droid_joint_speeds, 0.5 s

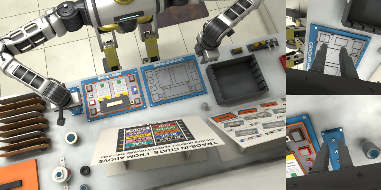R joints 98 74 -93 120 -85 94 -134, 363 -313 38, 0 0 -100, -1 -100 0, 18. L joints 123 70 -102 130 -69 98 -30, 310 255 111, 0 0 -100, 100 -1 0, 25. Torso joints 231. Base. Camera 668 -67 989, -29 5 -96, 25 97 -2

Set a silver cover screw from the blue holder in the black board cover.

[-0.05, 0.00, -0.02, 0.01, -0.05, -0.05, -0.01, 0.83, 0.00, 0.00, 0.00, 0.00, 0.00, 0.00, 0.00, 0.77, 0.000, 0.000, 0.000, 0.000]
